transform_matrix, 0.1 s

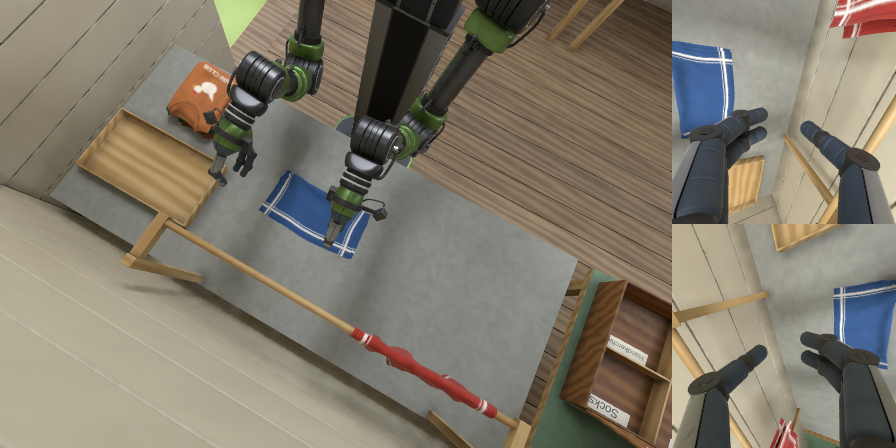R 639 -132 398, 43 0 -90, -89 12 -43, 36, tips 0 -27 145, 12 26 147, -12 26 147. L 638 140 398, 43 0 -90, 89 13 43, 36, tips 0 27 145, 12 -26 147, -12 -26 146. Base. Camera 797 199 1157, -23 -8 -97, -51 86 5
right matrix: -0.109 -0.895 0.433 0.639 -0.992 0.123 0.003 -0.132 -0.056 -0.429 -0.901 0.398; gripper: 0.036; thumb: 0.000 -0.027 0.145; index: 0.012 0.026 0.147; middle: -0.012 0.026 0.147
left matrix: -0.115 0.894 0.434 0.638 0.992 0.126 0.004 0.140 -0.051 0.431 -0.901 0.398; gripper: 0.036; thumb: 0.000 0.027 0.145; index: 0.012 -0.026 0.147; middle: -0.012 -0.026 0.146
base: 0.000 0.000 0.000

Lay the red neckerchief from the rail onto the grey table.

right matrix: -0.119 -0.899 0.422 0.689 -0.991 0.133 0.004 -0.133 -0.059 -0.418 -0.907 0.441
left matrix: -0.124 0.896 0.425 0.689 0.991 0.135 0.005 0.138 -0.053 0.422 -0.905 0.441
